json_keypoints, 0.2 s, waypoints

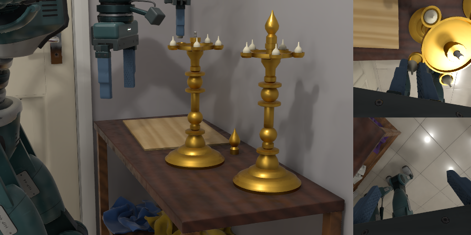R 301 -389 1020, 1 0 -100, -33 -94 -1, 110. L 457 161 1082, -1 0 -100, 1 -100 0, 17. Base. Camera 341 -1462 1199, 6 97 -22, 100 -7 0
{"right": {"points": [300.3, -389.7, 1139.8, 322.4, -327.9, 1020.2, 279.4, -450.6, 1019.5]}, "left": {"points": [457.4, 161.3, 1202.1, 456.8, 142.7, 1082.1, 456.5, 179.6, 1082.0]}, "base": [0.0, 0.0, 0.000]}

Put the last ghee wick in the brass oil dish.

{"right": {"points": [300.0, -389.4, 1140.0, 322.1, -327.6, 1020.4, 279.1, -450.3, 1019.7]}, "left": {"points": [457.6, 155.6, 1201.1, 457.5, 138.2, 1081.2, 457.1, 171.6, 1081.0]}, "base": [0.2, -0.2, -0.001]}
